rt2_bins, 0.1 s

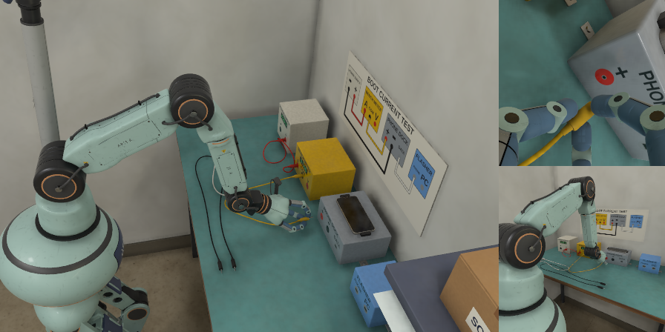R 636 -20 45, 83 0 -55, 26 -88 39, 14, tips 0 -13 146, 16 8 146, -13 7 146. Base. Camera 220 -968 1119, 19 74 -65, 97 -23 2

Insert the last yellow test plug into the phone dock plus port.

0 130 128 127 127 126 129 237 128 128 128 128 128 128 128 128 128 128 128 128
